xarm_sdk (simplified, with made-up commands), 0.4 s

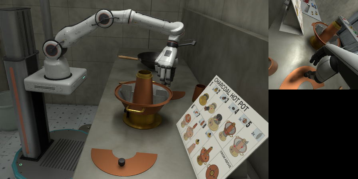R 756 3 117, 8 15 -98, -40 -90 -17, 34, tips 22 39 177, 33 94 178, 9 94 178, -14 57 94, -31 56 85. Base. Camera 722 -1215 593, -13 90 -41, 99 16 4
arm.set_servo_cartesian([756.1, 3.5, 116.7, -169.9, -0.7, -24.0])
arm.set_gripper_position(212)
arm.move_thumb(21.7, 38.7, 176.7)
arm.move_index(33.5, 94.1, 178.4)
arm.move_middle(8.6, 93.9, 178.1)
arm.move_ring(-14.2, 56.9, 94.0)
arm.move_little(-30.6, 55.5, 84.7)
base.move(0.0, 0.0, 0.0)

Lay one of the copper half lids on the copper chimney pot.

arm.set_servo_cartesian([748.4, 34.5, 65.1, -168.1, 0.4, -36.3])
arm.set_gripper_position(213)
arm.move_thumb(21.7, 38.4, 176.8)
arm.move_index(33.4, 94.0, 178.6)
arm.move_middle(8.6, 93.9, 178.2)
arm.move_ring(-14.3, 56.4, 94.0)
arm.move_little(-30.1, 55.3, 85.3)
